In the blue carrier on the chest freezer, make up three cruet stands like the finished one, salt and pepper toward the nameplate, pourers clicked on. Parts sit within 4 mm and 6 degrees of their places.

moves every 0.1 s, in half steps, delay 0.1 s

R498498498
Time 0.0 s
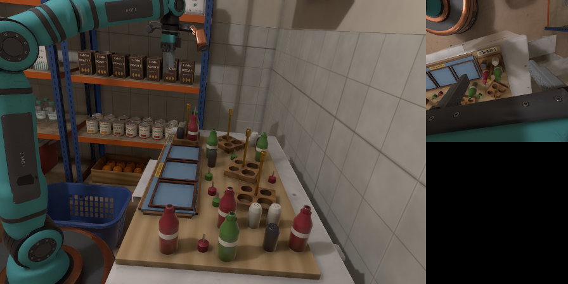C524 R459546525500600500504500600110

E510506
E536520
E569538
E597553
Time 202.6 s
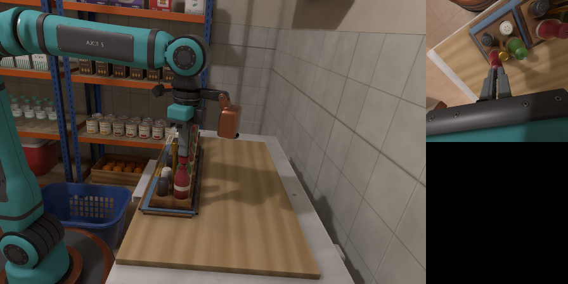C524 R488576401500600500530500595005

R497510499
R498510501
R498510501
R498510501
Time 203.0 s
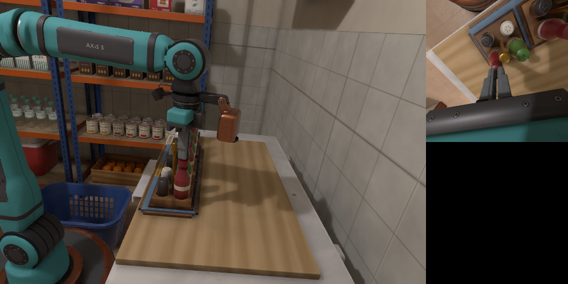C524 R487578400500600500530500595005

R498510501
R498508501
hold
hold
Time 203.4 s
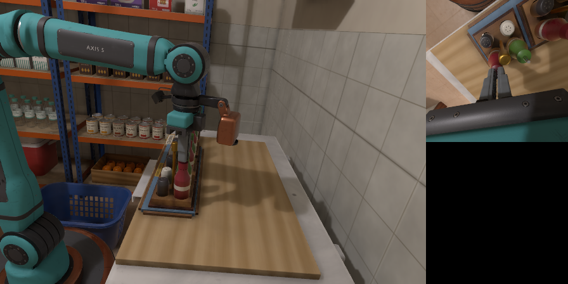C524 R488580400501600500530500595005

R498506501
R498512501
R498516501
R498522501
R498526501
R498530501
R498530501
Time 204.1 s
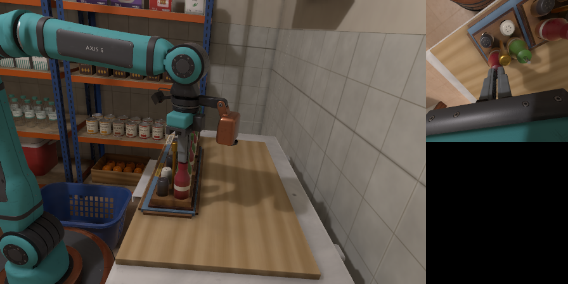C524 R487580400501600499530500595005

R498526501
R498514501
R498502501
R498496501
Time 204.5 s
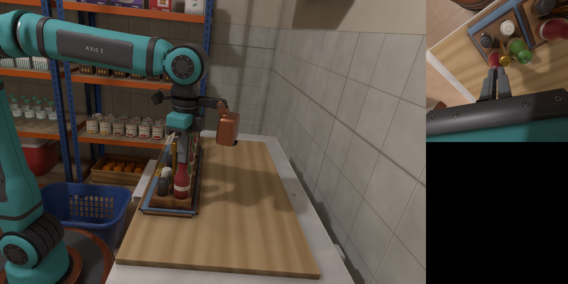C524 R487581400501600499530500595005

R498492501
hold
hold
hold
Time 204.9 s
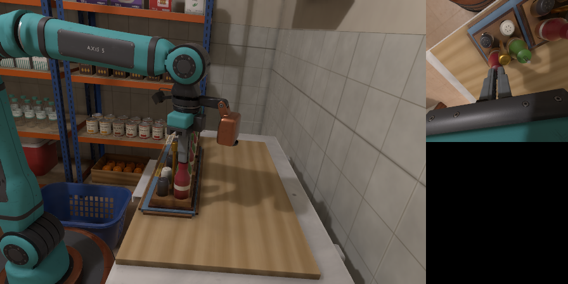C524 R488580400500600500530500595005

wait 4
R497496499
hold
hold
hold
R498500501
R498504501500500500515
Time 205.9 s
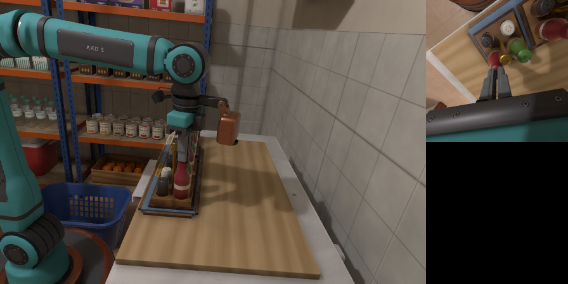C524 R487580400500600500530500595005

R498504501
hold
hold
R498496501
